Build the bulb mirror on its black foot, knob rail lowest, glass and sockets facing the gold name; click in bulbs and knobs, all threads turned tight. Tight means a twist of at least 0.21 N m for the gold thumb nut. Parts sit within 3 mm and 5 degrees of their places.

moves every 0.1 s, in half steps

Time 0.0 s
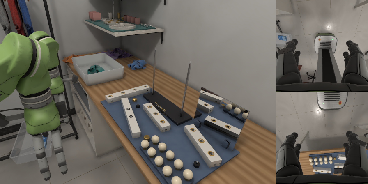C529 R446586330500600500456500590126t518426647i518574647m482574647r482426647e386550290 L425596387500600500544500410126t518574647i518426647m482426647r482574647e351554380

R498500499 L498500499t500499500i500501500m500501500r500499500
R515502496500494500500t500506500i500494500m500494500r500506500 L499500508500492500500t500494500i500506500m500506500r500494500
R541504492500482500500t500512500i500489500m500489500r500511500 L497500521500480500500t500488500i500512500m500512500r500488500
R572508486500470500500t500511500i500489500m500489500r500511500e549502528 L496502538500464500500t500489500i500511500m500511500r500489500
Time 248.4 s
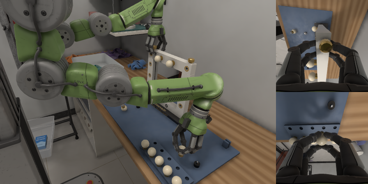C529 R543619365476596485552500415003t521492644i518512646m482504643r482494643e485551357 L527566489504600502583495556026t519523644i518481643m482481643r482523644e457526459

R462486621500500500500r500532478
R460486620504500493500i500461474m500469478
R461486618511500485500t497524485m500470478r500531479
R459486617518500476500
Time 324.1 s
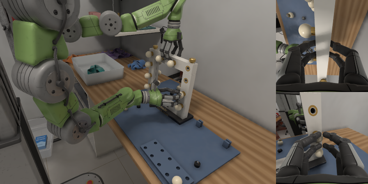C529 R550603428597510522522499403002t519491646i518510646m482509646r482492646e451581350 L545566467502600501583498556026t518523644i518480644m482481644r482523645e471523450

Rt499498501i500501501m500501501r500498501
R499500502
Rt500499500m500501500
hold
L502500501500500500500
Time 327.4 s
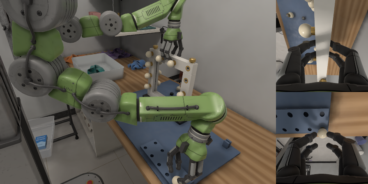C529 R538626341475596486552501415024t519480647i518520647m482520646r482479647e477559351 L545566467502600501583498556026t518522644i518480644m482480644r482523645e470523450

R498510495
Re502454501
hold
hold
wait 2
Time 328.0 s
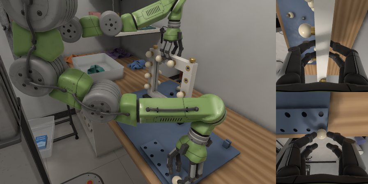C529 R538627341475596485552500415024t519480647i518520647m482520646r482479647e477560351 L545566467502600501583498556026t518522644i518480644m482480644r482523645e470523450

R497498501 Lt500462479m500550464
R496498500
hold
hold
R498516499e503498499
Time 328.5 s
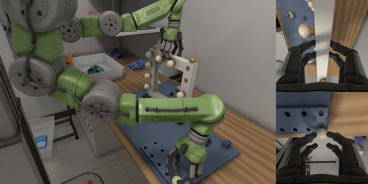C529 R538627341475596485552500415024t519480647i518520647m482520646r482479647e476560351 L545566467502600501583498556026t518523644i518480644m482480644r482523645e470523450

R497534498e503500499
R498536499e502506501
R499526502499500497500e500508500
R499512502
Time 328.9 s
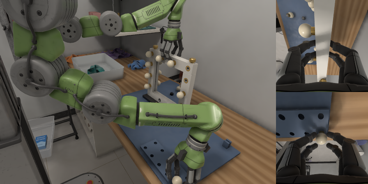C529 R538633341475596485552500415024t519480647i518520647m482520646r482479647e477561350 L545566467502600501583498556026t518523644i518480644m482480644r482523645e470523450

R497504501
hold
Rt500503500i500496500m500497500r500503500
Rt500505500i500494500m500495500r500505500
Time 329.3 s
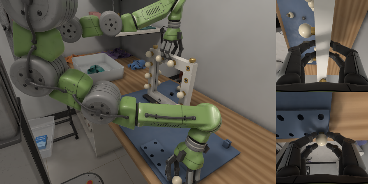C529 R538634341476596485552499415023t519480647i518519647m482520646r482480647e477561350 L545566467502600501583498556026t518523644i518480644m482480644r482523645e470523450

Rt500505500r500505500
Rt500505500i500494500m500495500r500505500
Rt500505500i500495500m500495500r500505500
Rt499500500i500499499m500495500r500505500
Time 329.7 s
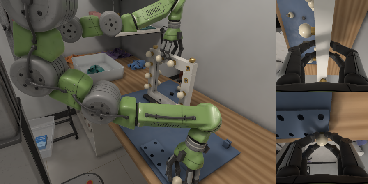C529 R538634341476596485552499415012t519486647i518514648m482515647r482485647e477561351 L545566467502600501583498556026t518523644i518480644m482480644r482523645e470523450

Rt500515492i500476488m500478489r500523489
Rt500529483i500459472m500461474r500540473
Rt500527485i500462476m500465477r500536476
Rt499527484i500461473r500533477
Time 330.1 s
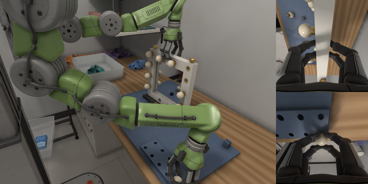C529 R538634341476596485552499415007t520489645i518512646m482505642r482494643e477561351 L545566467502600501583498556026t518523644i518480644m482480644r482523645e470523450

Rt498527484i500460472m500471480r500528482
hold
hold
R497472501
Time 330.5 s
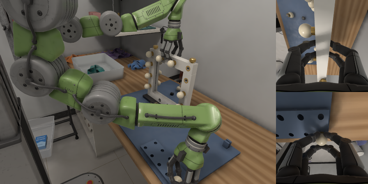C529 R538634341476596485552499415007t520489645i518512646m482504642r482494643e477561350 L545566467502600501583498556026t518523644i518480644m482480644r482523645e470523450

R498446503 L497502501
R498434515t498528483i500458470m500469478r500530481
R500434532t497531479i500454464m500465472r500534476
R504438566t497534476i500451459m500462467r500538472
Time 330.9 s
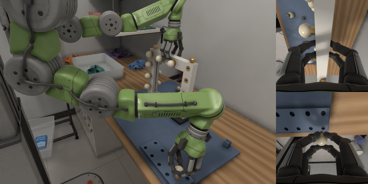C529 R538621344477596485552499415006t520489645i518511646m482504642r482494643e475556351 L545566467502600501583498556026t518523644i518480644m482480644r482523645e471523450

R506446600500500500500t497536474i500450456m500461466r501539469
R507448614499498490500m500461465
R504450615496496479500t498535475i500451457r500542463
R500456606492492461500t497529479i500453460m500462467r500541465
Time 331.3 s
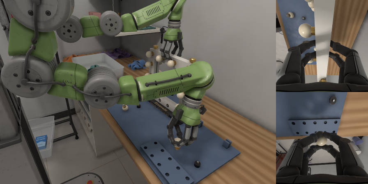C529 R540610366484597482553493416000t522497642i518509645m482503642r482493643e475552357 L545566467502600501583498556026t518523644i518480644m482480644r482523645e470523450

R499460596493490448500t496524482i500455463m500464470r500540467
R498464586499490440500t495518487i500460469m500468475r500537472
R498466581505490438500t495515490i500463474m500472479r500534476
R498468577514490439500t495513491i500466477m500474482r500531479
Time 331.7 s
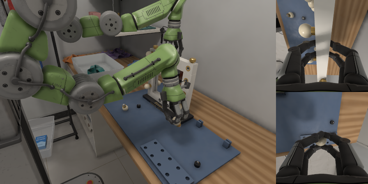C529 R541602386527594480551468420000t523499641i518508644m482503642r482493643e461560357 L545566467502600501583498556026t518523644i518480644m482480644r482523645e471523450

R498468572523490442500t495512492i500468479m500476484r500529481
R499470571530488446500t495511493i500469480m500477485r500528482
R500472569536486449500i500470481m500478485r500528483
R500472564542486455500t495510494i500471482m500479486r500527484
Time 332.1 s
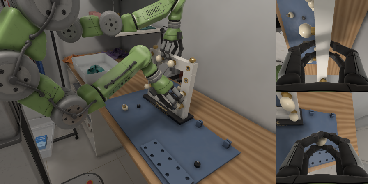C529 R542595402564577502544465417000t523499641i518508644m482503642r482492644e449567349 L545566467502600501583498556026t518523644i518480644m482480644r482523645e471523450

R501474563546484459500
R502476561550482464500i500472483m500480487r500526485
R503476559553480468500
R503478557552478472500t496509495i500473484m500481488r500524486
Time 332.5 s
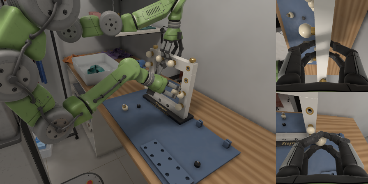C529 R543588417579551534547484413000t523499641i518508645m482503642r482492644e441571340 L545566467502600501583498556026t518523644i518480644m482480644r482523645e471523450

R506482554549478475500t496508495i500474485m500482489
R519486543535484483500r500523487
R528494532518492492500i500475486m500483490
R521498516
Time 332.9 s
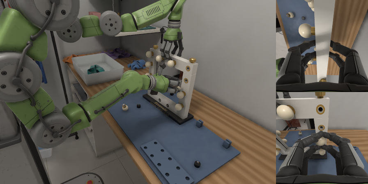C529 R547585427579529554556500417000t523498641i518508645m482503642r482492644e441574341 L545566467502600501583497556026t518523644i518480644m482480644r482523645e471523450

Rt496502499i500483492m500491495r500515493
hold
hold
R500500500i500484492m500491495r500515493
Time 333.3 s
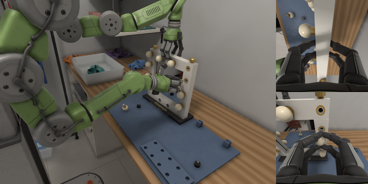C529 R547585428579529554556500417000t523497642i518508645m482503642r482492644e442574342 L545566467502600501583497556026t518523644i518480644m482480644r482523645e471523450

hold
Rt496502499i500485493m500492496r500514494
hold
R499498502t496501499i500486493m500493496r500513494 L497504501
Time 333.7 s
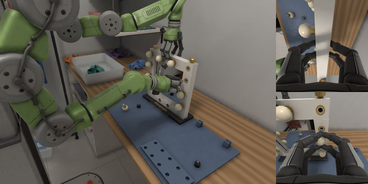C529 R548585428579529554556500417000t523497642i518508645m482503642r482491644e442574342 L545566467502600501583497556026t518523644i518480644m482480644r482523645e471523450

R507498504497504505500m500494496 L497510501
R517498507493506512500i500487493r500512494 L497518501
R519498511491506511500t496505498i500483492m500490495r500516493 L497524501
R519498511493506508500t496508497i500480490m500486494r500520491 L497530501
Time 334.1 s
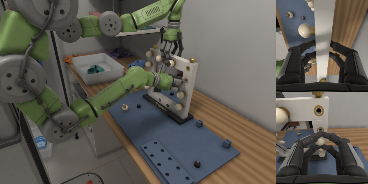C529 R550585429579535550554500416000t523497642i518507645m482503642r482491644e446574345 L545566467503600501583497556026t518523644i518480644m482480644r482523645e471524450

R517500510m500487494r500519491
R515502511t496506497i500481490m500489494r500518491 L497530501
R509502508499500502500t496503499i500486493m500493497r500514494
Rt496500501i500490496m500497499r500509497
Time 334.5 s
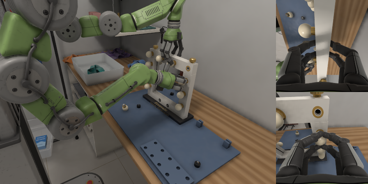C529 R553585430579537548552500415000t523497643i518507645m482503643r482491645e449574348 L545566467503600502583496556026t518523644i518480644m482480644r482523645e471524450

Rt496498501i500493497m500500501r500506498
Rt496497501i500495498m500502501r500504499
Rt496496501i500497498m500503501r500503499
Rt496496502i500497499m500503501
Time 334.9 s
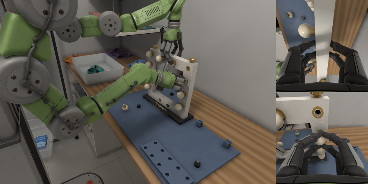C529 R553585430579538548552500415000t523495644i518508646m482505644r482491646e449574348 L545566467503600502583496556026t518523644i518480644m482480644r482523645e471524450

R504502505i500498499r500502499
Rm500502501r500501500
R503504502t496496502i500499500m500502501
Rm500503501r500501500
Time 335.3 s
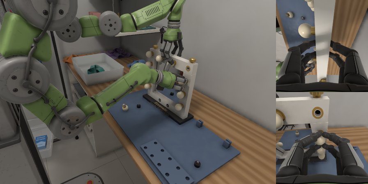C529 R553585430579537548552500415000t523494645i518508646m482508645r482490646e449574349 L545566467503600502583496556026t518523644i518480644m482480644r482523645e471524450

R503504504r500501500
Rt496496501i500500499r500501500
R506504506i500501500r500499500
R512504511m500501500
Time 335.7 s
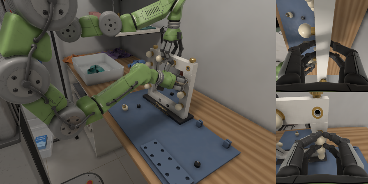C529 R554585431579537548552500415000t523494644i518509646m482510646r482491645e449574349 L545566467503600502583496556026t518523644i518480644m482480644r482523645e471524450

R517502514t496497502i500498500m500499500r500501500
R522502517t496499501i500493498m500494498r500505499
R528502520t496502499i500487494m500489495r500510496
R533500523t496503499i500485493m500488494r500511495
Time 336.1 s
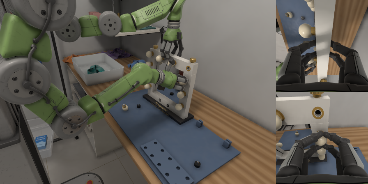C529 R555585432579538549553500415000t522497642i518509646m482507645r482494643e451574350 L545566467504600502583496556026t518523645i518481644m482481644r482524645e471524450

R533500523t496501500i500487494m500492496r500508497
R530502519t496503499i500482492m500487494r500512495 Lt500460477i500549465m500548466r500446463
R523502515t496509496i500474487m500480489r500520491
R516502509t496511495i500471484m500477486r500523488
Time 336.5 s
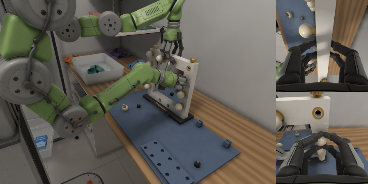C529 R555585432579538549553500415000t522498642i518509645m482505644r482494643e451574351 L545566467504600502582495556026t519524645i518482644m482482644r482524645e471524450

R509502505m500477486
R502502501t496510495i500473485m500479488r500522489
R502502501t496508496i500476488m500483491r500519491
R501502503t496505497i500481491m500488493r500514493
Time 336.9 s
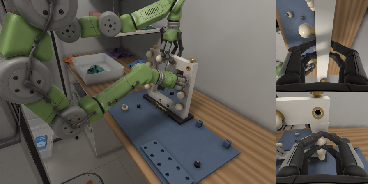C529 R555585431579537548552500415000t523497643i518509646m482504644r482493644e450574350 L545566467504600502583496556026t519523644i518481644m482481644r482524645e470524450

Rt496502499i500486494m500493496r500510496
Rt496499501i500490496m500496498r500506498
Rt496497501i500492497m500499499r500503499
R503502504t498497501i500494497m500500499r500502499
Rt498491502i500501499m500506501r500496501
Rt498485503i500509500m500513502r500489502
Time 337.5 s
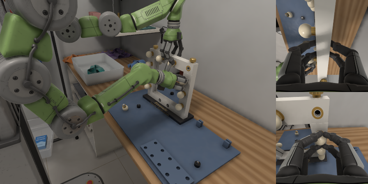C529 R554585431579538548552500415000t523495643i518509646m482507644r482492645e450574349 L545566467504600502583496556026t519523645i518481644m482481644r482524645e471524450

Rt498483504i500512501m500514503r500487502
Rt497482504i500511501r500486502
Rt497481504r500486502
Rt496480504i500502500m500502500r500485502
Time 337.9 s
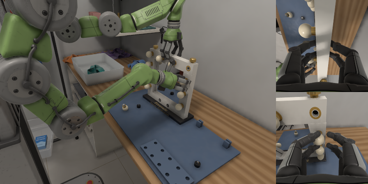C529 R555585430579537548552500414016t522489643i518521646m482521647r482486645e450574349 L545566466504600502583496556026t519523645i518481644m482481644r482524645e470524450

Rt496478505r500485503
Rt495477505r500484503
Rt495476505r500484503
Rt494475505r500483503
